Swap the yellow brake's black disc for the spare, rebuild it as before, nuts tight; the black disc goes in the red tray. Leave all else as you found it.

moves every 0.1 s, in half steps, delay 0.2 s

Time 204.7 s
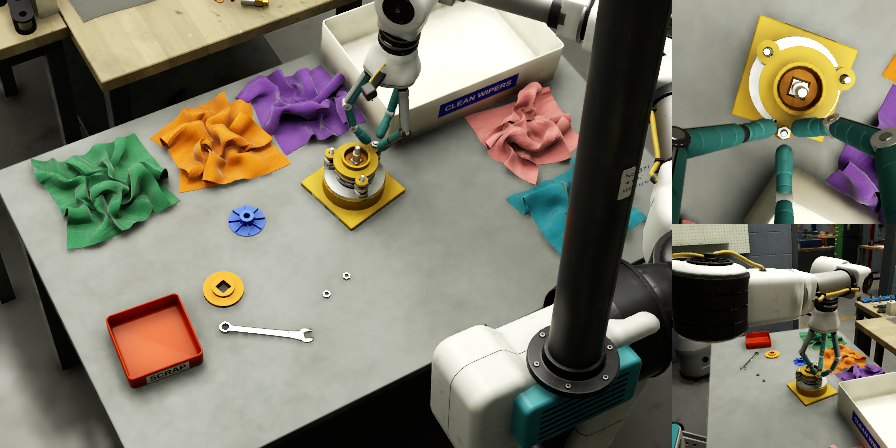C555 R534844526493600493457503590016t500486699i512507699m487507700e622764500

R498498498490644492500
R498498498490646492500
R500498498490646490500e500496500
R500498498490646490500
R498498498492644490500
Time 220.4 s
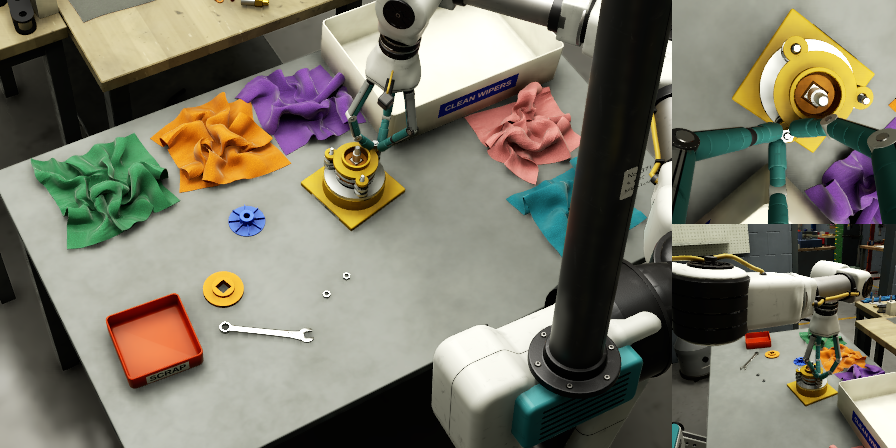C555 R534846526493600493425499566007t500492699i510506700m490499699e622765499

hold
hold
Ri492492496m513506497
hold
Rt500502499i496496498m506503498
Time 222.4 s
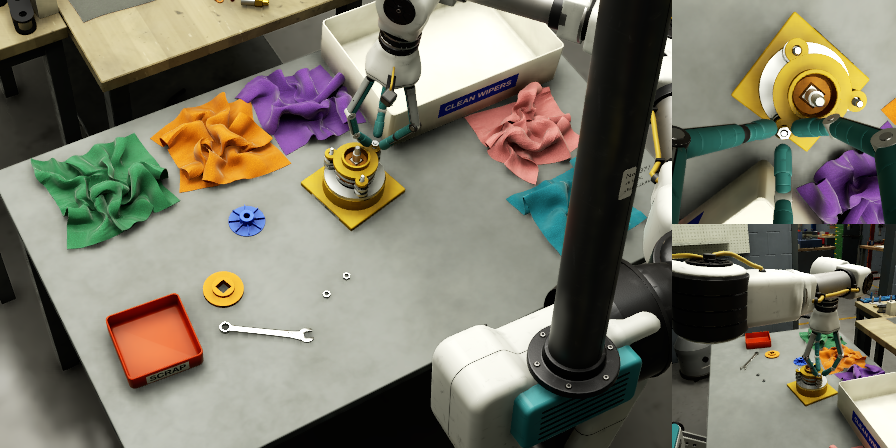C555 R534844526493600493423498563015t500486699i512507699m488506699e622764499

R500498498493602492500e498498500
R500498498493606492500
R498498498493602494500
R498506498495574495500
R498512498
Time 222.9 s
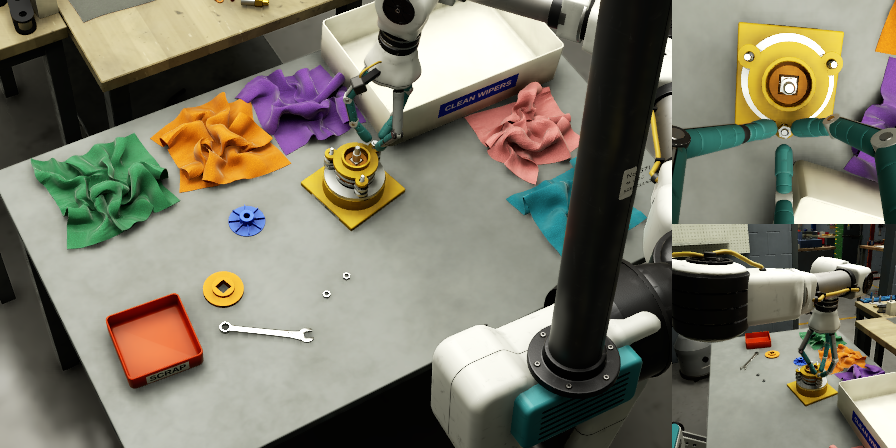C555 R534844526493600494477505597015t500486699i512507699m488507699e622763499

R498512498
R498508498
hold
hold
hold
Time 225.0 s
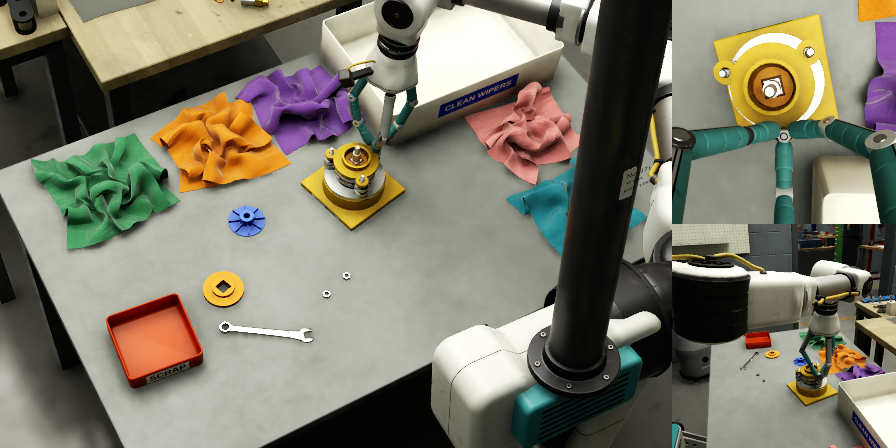C555 R534846526493600493501507600007t500490699i509505700m492505699e622764499

R500496498500496500500i491495497
R500496498500496502500
R500496498500492502500
R500496498500488500500
R498496498502486500500m508496497
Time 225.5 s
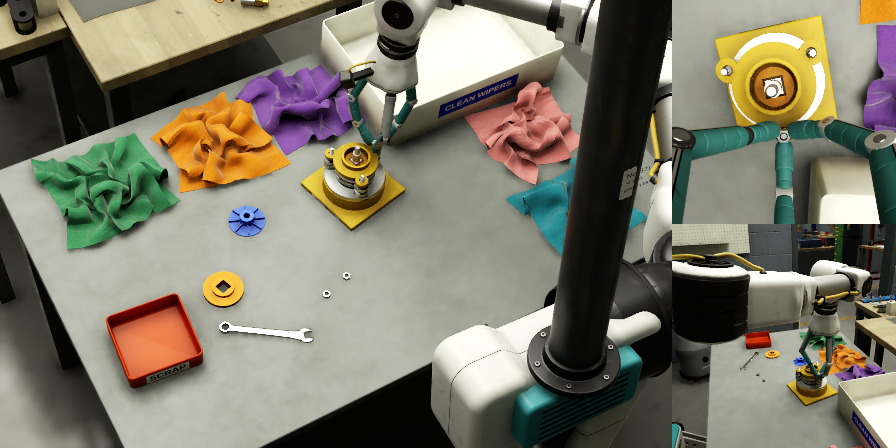C555 R534846526493600494498506600007t500490699i508505699m492505699e622764499

R498496498502484500500
R498496498502482500500
R500496498502482500500
R500498498502484500500
hold
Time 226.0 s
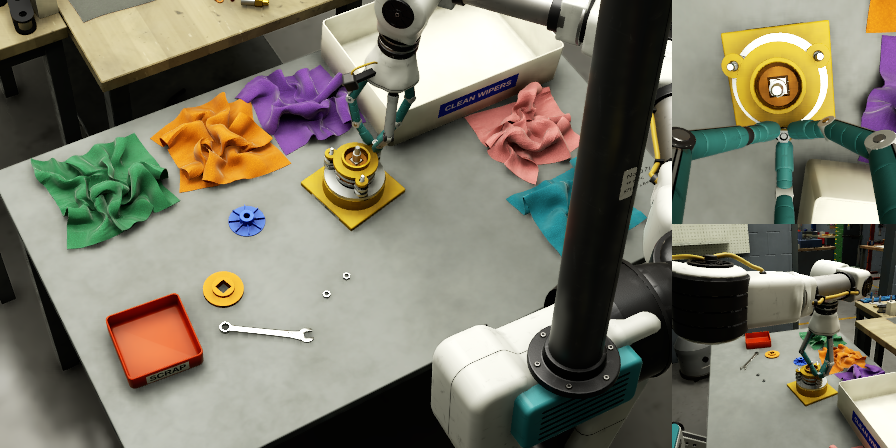C555 R534845526493600494488506599007t500490699i508505699m492505699e622764499

hold
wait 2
R498496498
R498494498
R498492498i490495496m507496498
R498488498
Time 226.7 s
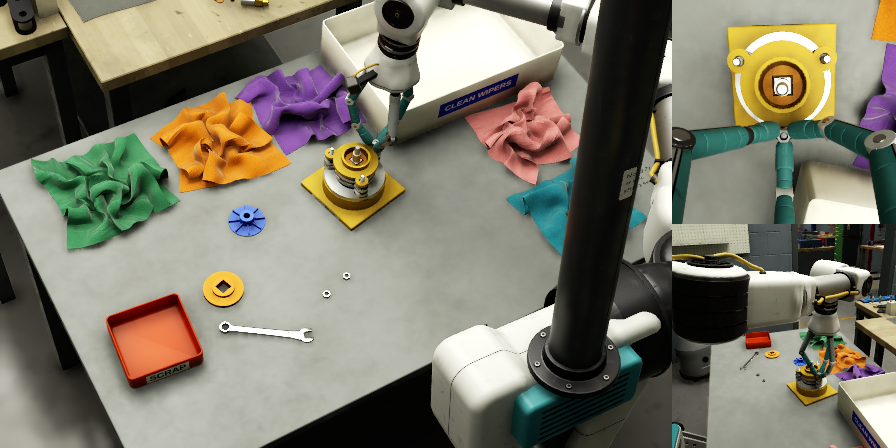C555 R534846526493600494481505598007t500490699i508505700m492505699e622764499

R500486498
R500484498
R500486498
hold
hold
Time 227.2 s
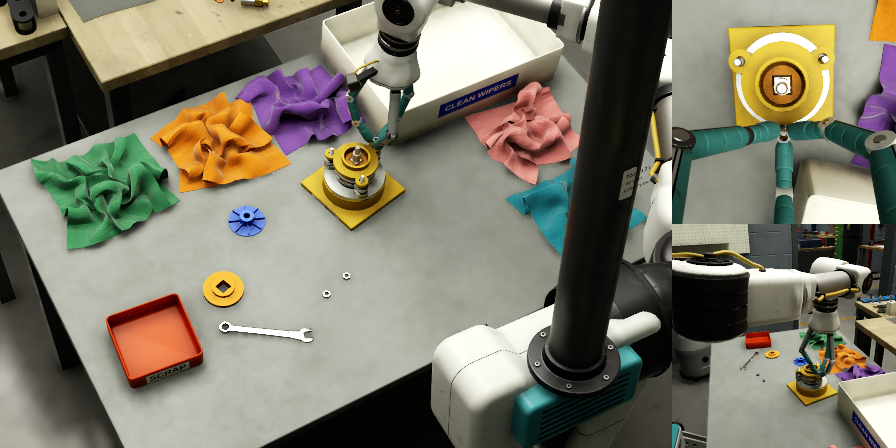C555 R534844526493600494481505598007t500490699i508505699m492505699e622764499

hold
R499482496
R497470493500502500500
R493460486500516500500
R489464475498530498500
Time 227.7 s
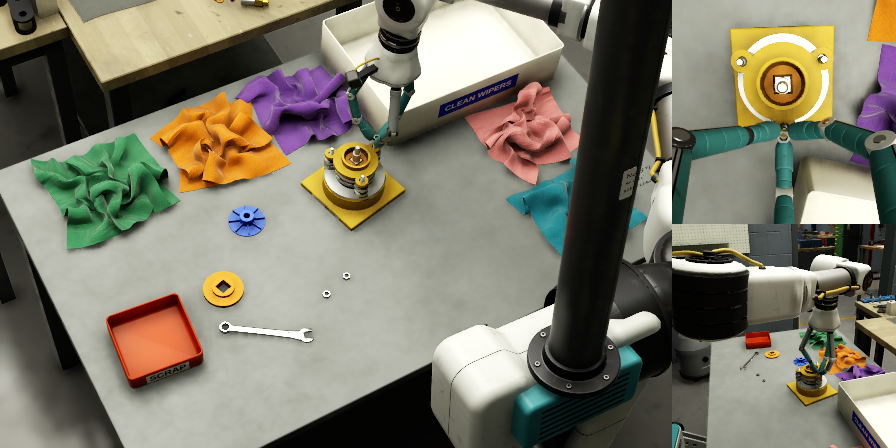C555 R534842526493600494481505598007t500490699i508505699m492505699e622763499

R482472459499542496500
R475480444499548494500e485486503
R466488429499550494500e479488504
R463492418499550496500i491494496m509497497
R458496411499548496500
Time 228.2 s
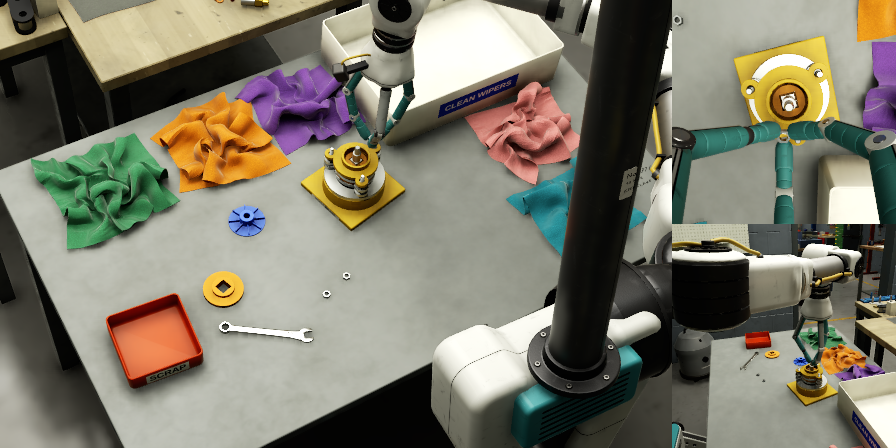C555 R531836520494600495506505600007t500490699i508505699m492505699e621760500

R458498411499548496500
R458498411499550496500
R458498411499550496500
R460498411499550496500
R460498411501550496500
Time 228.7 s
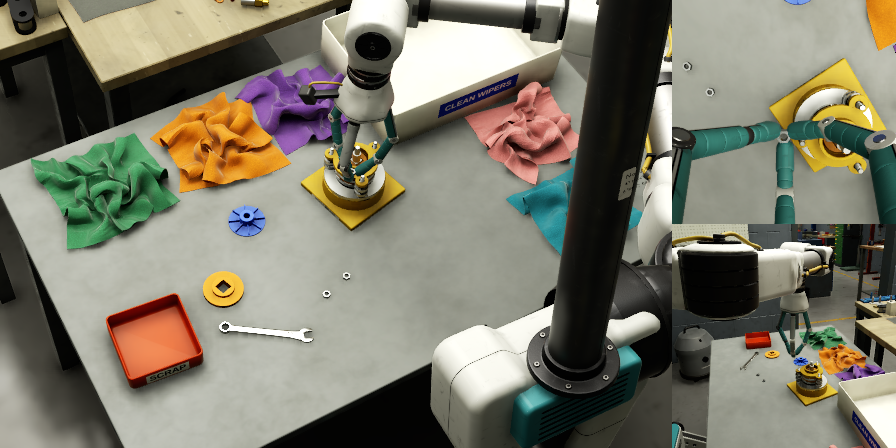C555 R522836502496600496540505592007t500490699i508505699m492506699e615759500

R462502418501550496500
R467506427501550496500
R472518439500550498500
R478534450500550498500
R484552462500550498500t499506498m508495497
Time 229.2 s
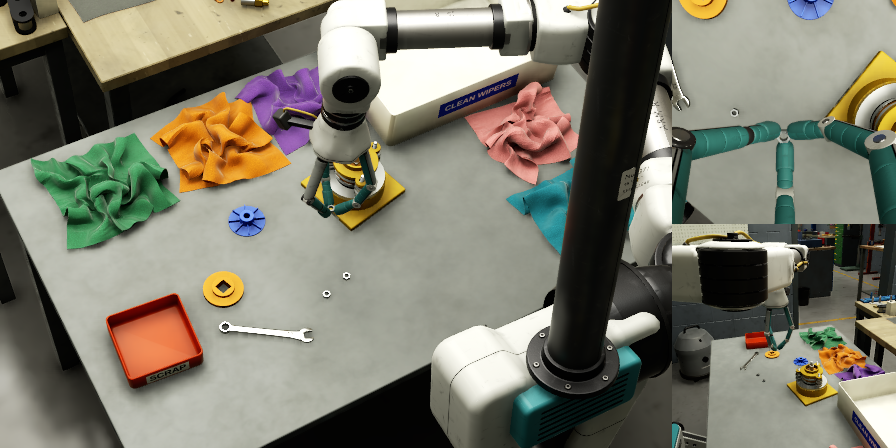C555 R515837486498600498569503572007t500490699i508505699m492506699e605759500

R486568470501550496500e475532494
R490582479503550497500e479538495
R495586487503550497500e483542494
R498584491502548498500e489544494
R498572498502546498500
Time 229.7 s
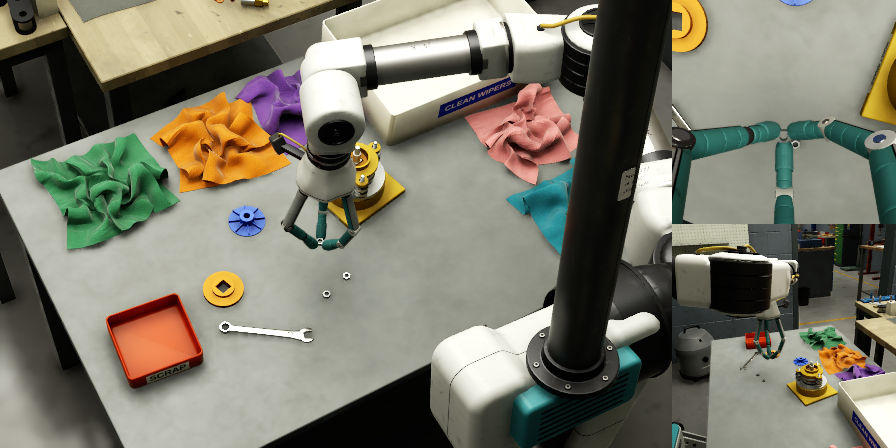C555 R512850479499600499590501543007t500490699i508505699m492505699e599764500

R498556498502534498500
R498542498
R500530498500506500500
R500520498
hold
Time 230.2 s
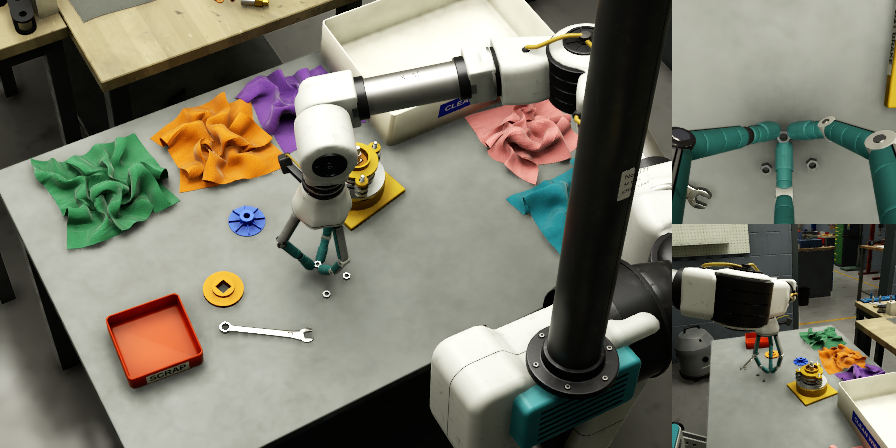C555 R512863479500600500598500519007t500490699i508505699m492505699e596771498

hold
hold
hold
Rt500503499i496498498m504498498
Rt500501500i500500501m500500501
Rt500499500i501500500m499500500
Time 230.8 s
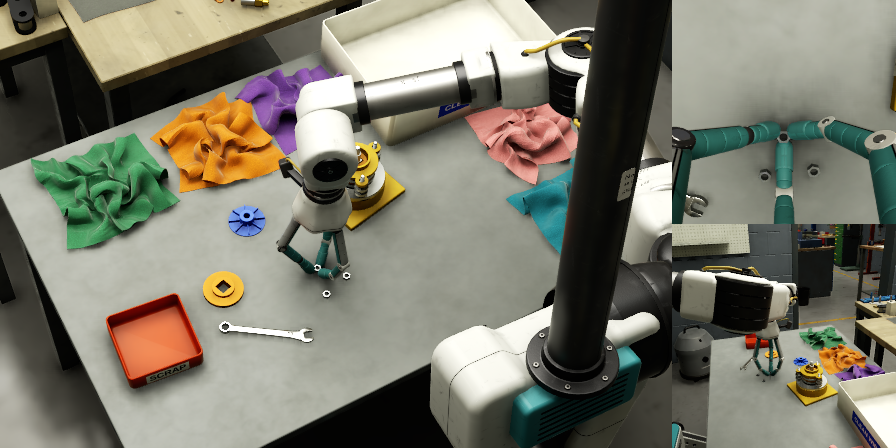C555 R512865479500600500598500519007t500490699i508505699m492505699e596773498

Rt500498500i501500500m498501500
Rt500497499i501501499
Rt500497500i502501500m498502500
Rt500499500i502501500m498501500
hold
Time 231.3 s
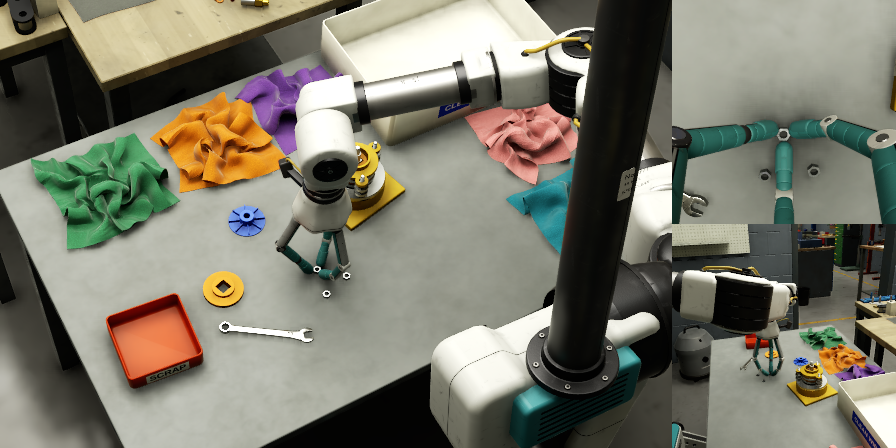C555 R512865479500600500598500519012t500487699i510506699m490506700e596773498

hold
hold
hold
Rt500499500i501500500m499501500
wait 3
R500474498t500497501i503502500m497501500
R500446498t500491501i508505500m492504500
R498412500500492500500t500486500i512507500m488507500
R500392500500482500500t500484500i514508500m486508500
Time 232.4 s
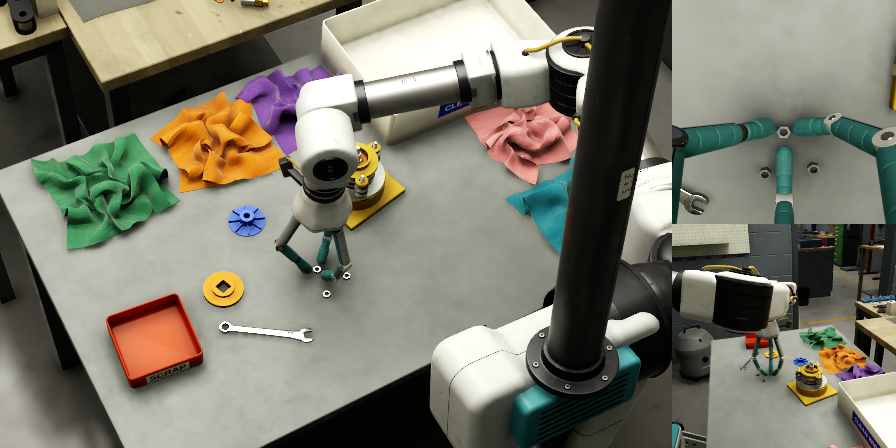C555 R512863479500600500598500519021t500483699i514508699m485508700e596772498

R501382506500476500500t500484500i515508500m485508500
R505384515500474500500t500484500i515508500m485508500
R512404529500472500500t500488500i511506500m489506500
R517430545500472498500
R524460567500472498500
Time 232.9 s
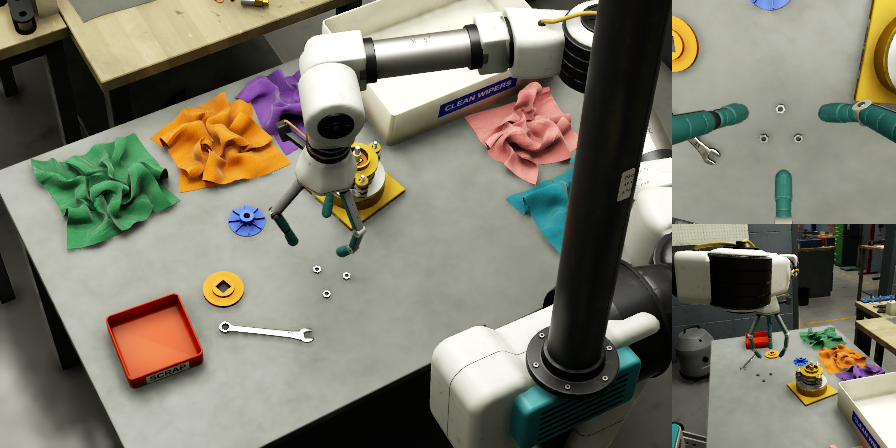C555 R512842481500600500595500532073t500457700i537521700m463521700e598762500

R530480586500474498500
R537492604500474500500
R541498613500472500500
R542500616500472500500
R539506611500472500500
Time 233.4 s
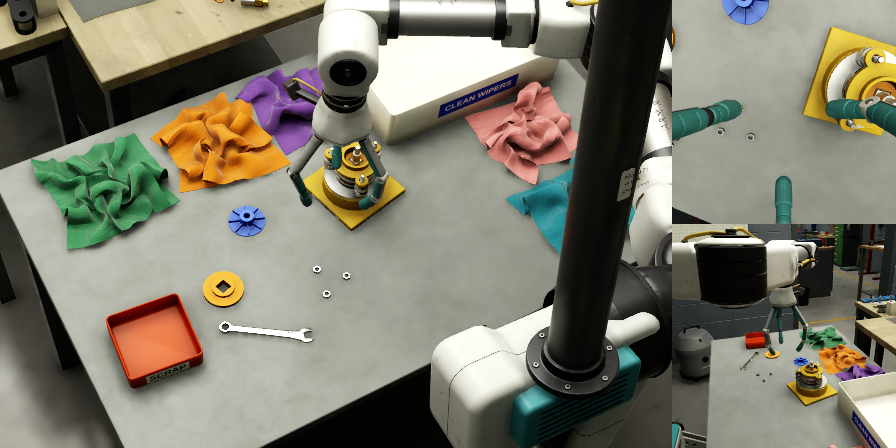C555 R518835497500600500587500550081t500453700i540523700m459523700e606758500

R533518593502472500500
R524534569502474500500
R514556540502482500500
R506574518
R503576505e494532499
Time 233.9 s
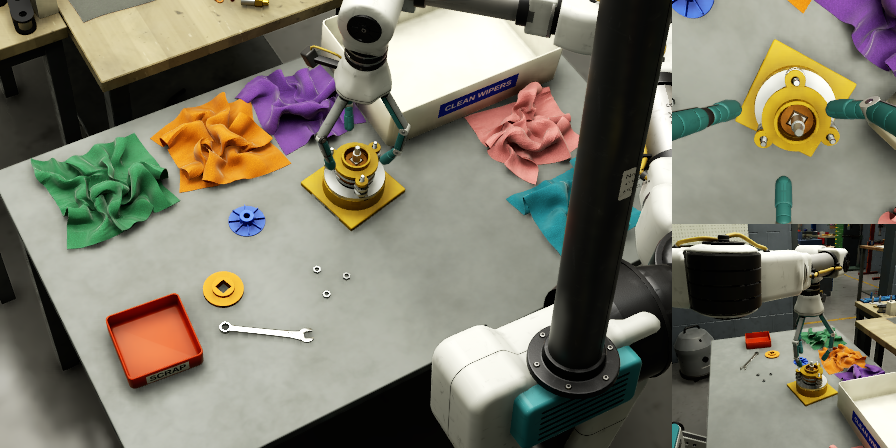C555 R525839517500600500575500566081t500453700i540523700m459523700e612759500

R500568500
R498548498
R498534498
R498516498
hold
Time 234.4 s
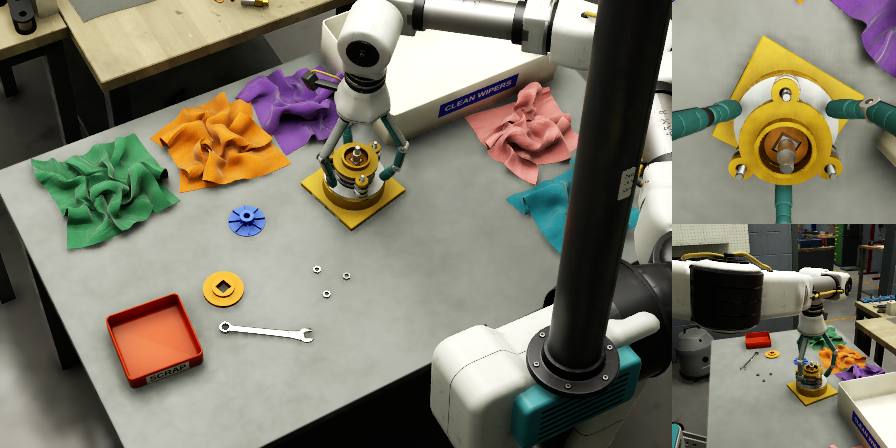C555 R526853519500600500574500567081t500453700i540523700m459523700e612765500

hold
hold
R498500498
R497500497t500503500i497499500m503499500
Rt500505500i496498500m505498500
Rt500505500i496497500
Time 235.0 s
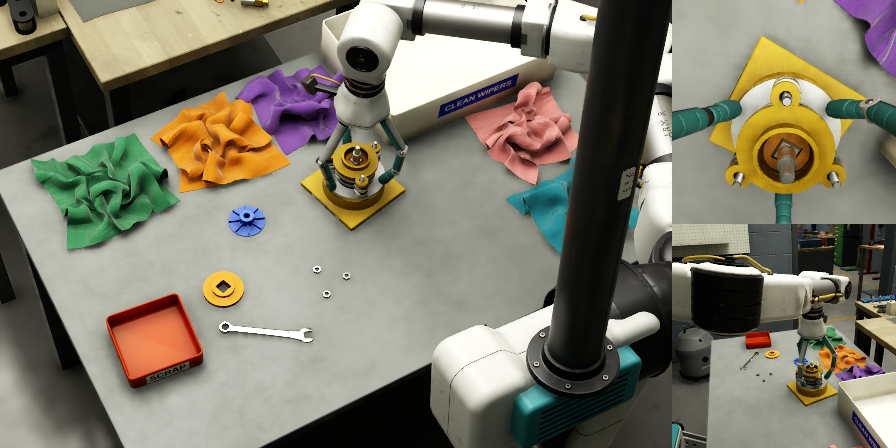C555 R526855519500600500574500567081t500453700i540523700m459523700e612766500

Rt500505500i496497500m504497500
Rt500505500i496497500m504497500
Rt500505500i495498500m504497500
Rt500505500i495498500m505498500
Rt500505500i495498500m505498500
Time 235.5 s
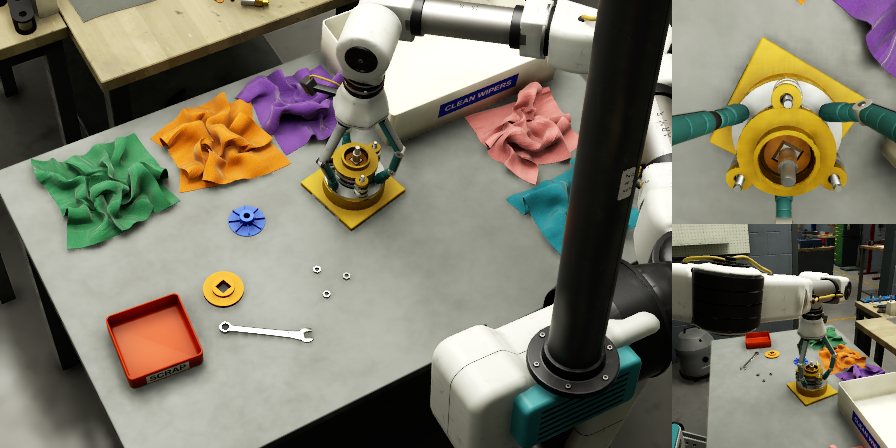C555 R525855519500600500574500567066t500461700i534519700m466520700e611766500

Rt500505500i499500500m500500499
Rt500504499i495497499m505497499
Rt500513497i483490496m518490496
Rt500521494i472484491m529484492
Rt500524494i469482490m532482490
Rt500522494i469483490
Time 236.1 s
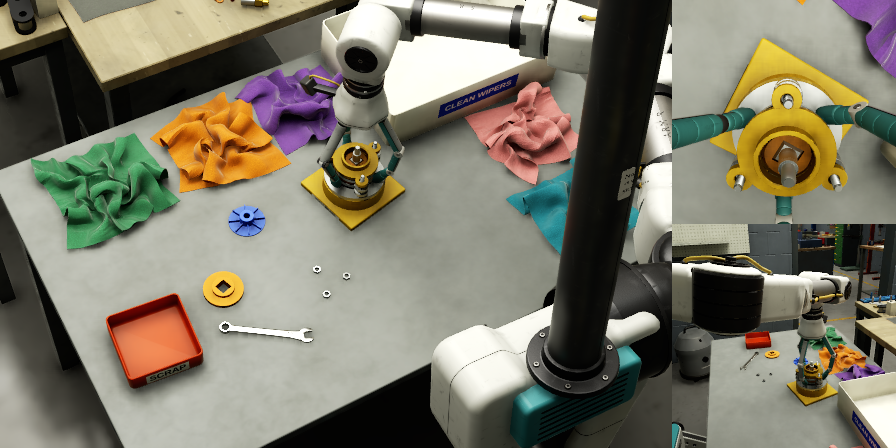C555 R525855519500600500574500567058t500467699i531518700m468518699e611766500

R501496496m532482490
R501496496500498500500
Ri469484490
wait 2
R501486496
R501476496
R500466498
R500458498i469484490m533483489
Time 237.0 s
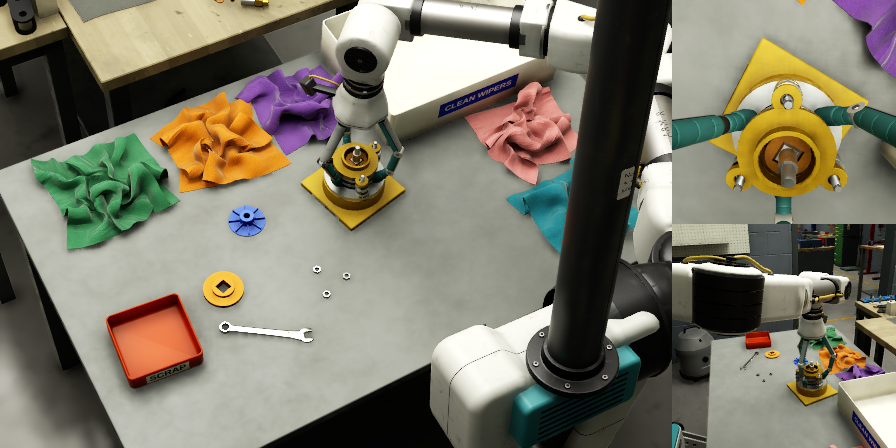C555 R525855519500600500574500568055t500469699i530517699m468518699e611766500

R501456496
R501450496
R500446498
R500440498
R498436498i468486490m532483490
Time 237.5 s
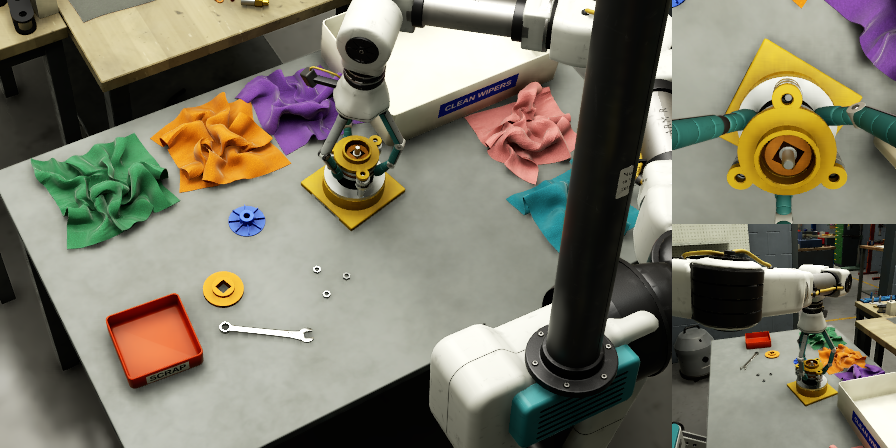C555 R525850519500600500574500568055t500469699i530517699m468518699e612764500

R498434498
R498448498
hold
R498484498
hold
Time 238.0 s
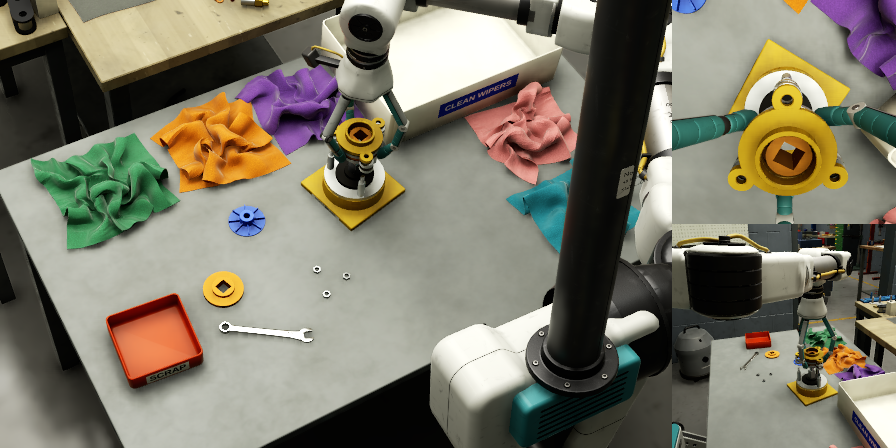C555 R525839519500600500573500568055t500469698i530517699m469519699e613759500

hold
hold
Ri467486490
R498486489t500525493i462484487m538479486
R495476474i461483486m540478485
R492470453t500525493i461482486
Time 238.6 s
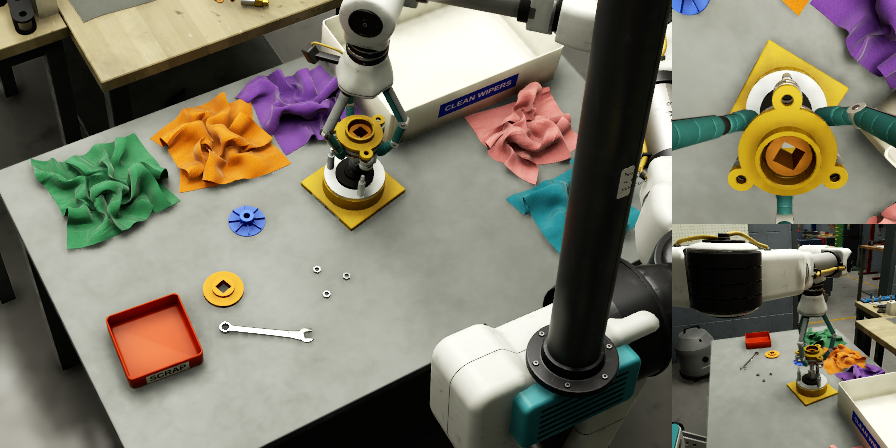C555 R525838519500600500573500568055t500469698i530518699m468519700e613758500

R487474430m539479486
R482484412
R480490404
R479492399
R481492400
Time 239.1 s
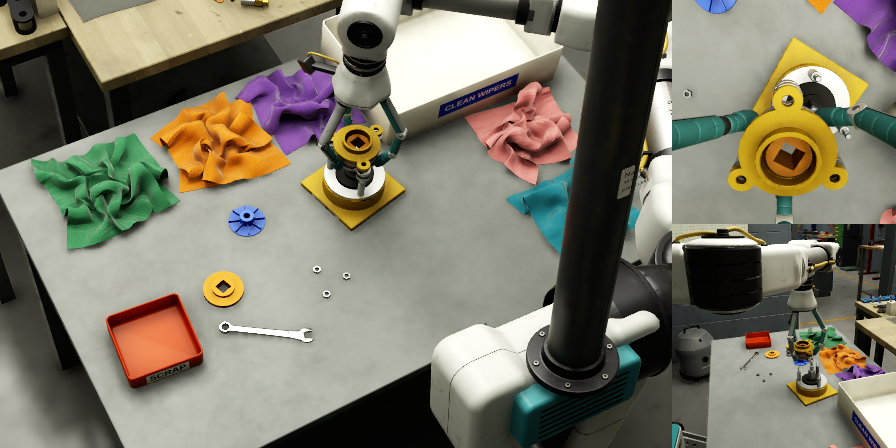C555 R523835509500600500573500568055t500470698i529518699m468519700e612757501

R481492398
R481494400e469498499
R480500404e466502499
R482514412i460483486e466508499
R485534427e470522498
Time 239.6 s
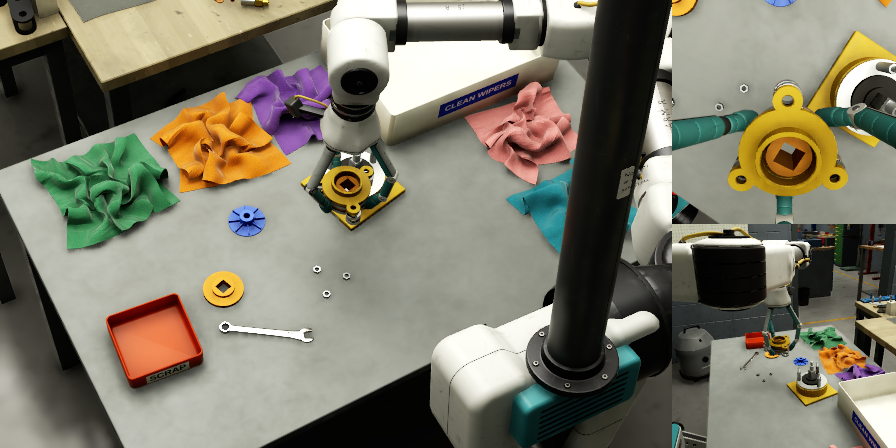C555 R519835489500600500573500568055t500470698i529518699m468519700e607757501

R490558445e476534497
R494576464i461483486m540480486e484544497
R498586479e489550494
R500588490e495550495
R501586496e495548493
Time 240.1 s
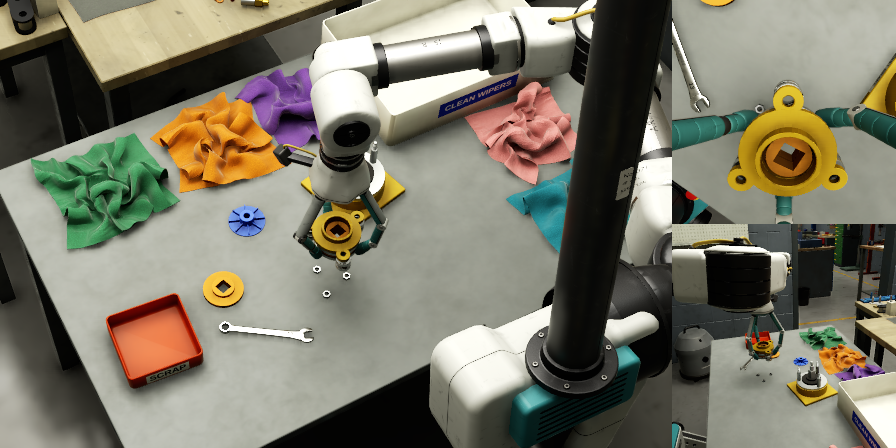C555 R516844475500600500573500568055t500470698i529518699m468519700e601762500

R501572496e495542493
R498552498e497530495
R501532496e497520495
R498518498e498512498
R500508498m541480485e498508498
